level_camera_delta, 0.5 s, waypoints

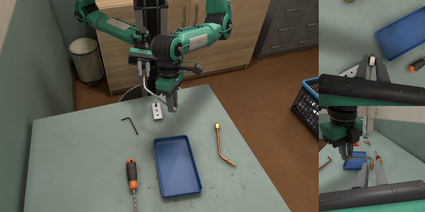R -62 544 657, 7 10 -99, -96 -25 -9, 16. L 40 584 539, 11 97 -23, -47 -15 -87, 19. Camera 1505, -1 73 68, 100 1 0

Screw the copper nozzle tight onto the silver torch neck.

R501500500498496536500 L500500500500500500481
